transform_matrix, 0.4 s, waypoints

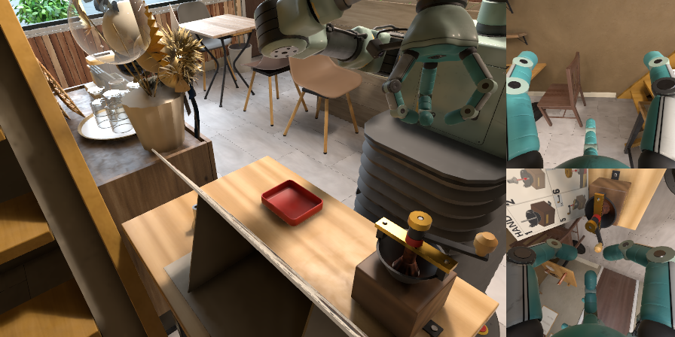R 379 109 310, 36 34 -87, -89 42 -20, 38, tips 0 -27 132, 23 13 133, -23 13 133. L 399 510 381, 99 14 -7, 15 -89 44, 142, tips 0 82 147, 71 -41 147, -71 -41 147. Base. Camera 802 324 540, -43 -70 -57, -82 56 -7
right matrix: -0.292 -0.886 0.359 0.379 -0.843 0.416 0.341 0.109 -0.452 -0.203 -0.869 0.310; gripper: 0.038; thumb: 0.000 -0.027 0.132; index: 0.023 0.013 0.133; middle: -0.023 0.013 0.133
left matrix: 0.004 0.154 0.988 0.399 0.443 -0.886 0.136 0.510 0.896 0.437 -0.072 0.381; gripper: 0.142; thumb: 0.000 0.082 0.147; index: 0.071 -0.041 0.147; middle: -0.071 -0.041 0.147
base: 0.000 0.000 0.000

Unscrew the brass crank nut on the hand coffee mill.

right matrix: -0.337 -0.906 0.257 0.394 -0.884 0.398 0.246 0.120 -0.325 -0.144 -0.935 0.287
left matrix: 0.005 0.154 0.988 0.399 0.440 -0.887 0.136 0.507 0.898 0.434 -0.072 0.382
